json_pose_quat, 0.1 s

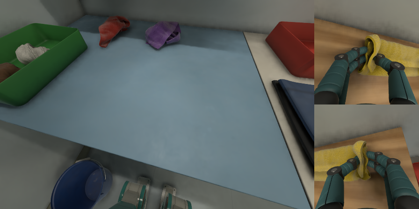R 776 -120 394, 70 19 -69, 0 -96 -27, 10, tips 0 -20 146, 12 7 146, -12 6 146. L 777 111 396, 69 -20 -69, -1 -96 28, 6, tips 0 17 146, 12 -5 147, -12 -5 147. Base. Head 14 57. Camera 176 17 248, 52 13 -84, 25 -97 0
{"right": {"position": [0.776, -0.120, 0.394], "rotation": [0.125, -0.918, 0.052, -0.373], "gripper": 0.010, "thumb": [0.000, -0.020, 0.146], "index": [0.012, 0.007, 0.146], "middle": [-0.012, 0.006, 0.146]}, "left": {"position": [0.777, 0.111, 0.396], "rotation": [0.131, 0.918, 0.050, 0.371], "gripper": 0.006, "thumb": [0.000, 0.017, 0.146], "index": [0.012, -0.005, 0.147], "middle": [-0.012, -0.005, 0.147]}, "base": [0.000, 0.000, 0.000], "head": [0.249, 1.002]}

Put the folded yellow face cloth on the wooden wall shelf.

{"right": {"position": [0.777, -0.121, 0.392], "rotation": [0.124, -0.918, 0.053, -0.373], "gripper": 0.000, "thumb": [0.000, -0.011, 0.143], "index": [0.012, 0.004, 0.144], "middle": [-0.012, 0.001, 0.144]}, "left": {"position": [0.778, 0.112, 0.395], "rotation": [0.130, 0.918, 0.051, 0.371], "gripper": 0.000, "thumb": [0.000, 0.008, 0.143], "index": [0.012, 0.001, 0.144], "middle": [-0.012, 0.000, 0.145]}}
